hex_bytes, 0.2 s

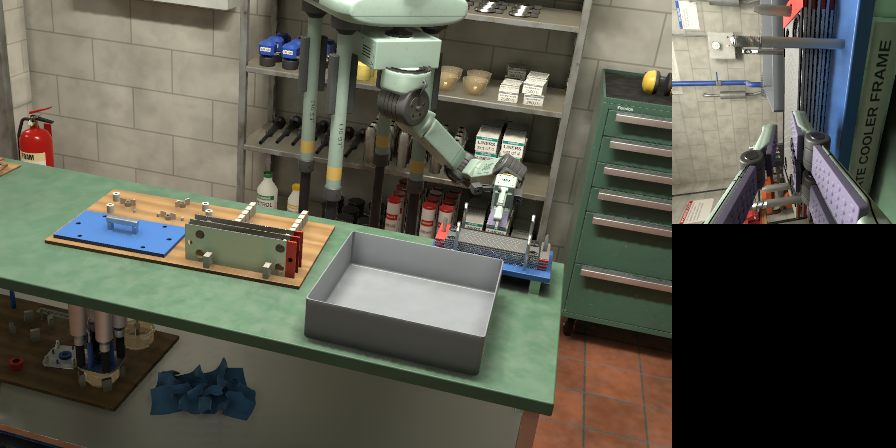R 447 767 1756, -28 18 -94, 5 98 18, 12. Base. Camera 870, 3 42 91, 100 -7 0

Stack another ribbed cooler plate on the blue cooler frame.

801738790800800800DFF800800800
